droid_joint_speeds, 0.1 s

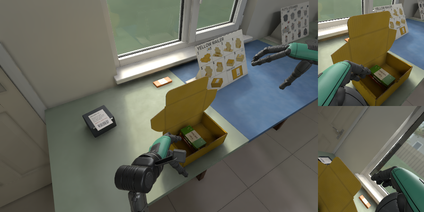R joints 68 43 -12 126 68 -84 18, 497 -132 376, 40 30 -86, 69 52 50, 96, tips 15 -13 123, 21 106 124, 4 106 125, -13 107 122, -28 105 102. L joints 28 33 15 124 78 -95 24, 454 198 194, -14 -60 -78, -95 31 -6, 96, tips 15 12 123, 21 -106 124, 4 -106 125, -13 -107 122, -28 -103 103. Torso joints 168. Base. Camera 236 365 679, 65 -29 -70, -42 -91 -2

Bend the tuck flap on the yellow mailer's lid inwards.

[0.56, -0.50, -0.80, -0.29, -0.77, -0.11, 0.51, 0.00, 0.000, 0.000, 0.000, 0.000, 0.000, 0.000, 0.000, 0.000, 0.000, 0.000, 0.000, 0.000, 0.000, 0.000, 0.000, -0.34, -0.21, 0.48, 0.24, -0.04, 0.02, 0.51, 0.00, 0.000, 0.000, 0.000, 0.000, 0.000, 0.000, 0.000, 0.000, 0.000, 0.000, 0.000, 0.000, 0.000, 0.000, 0.000, 0.000, 0.000, 0.000, 0.00]
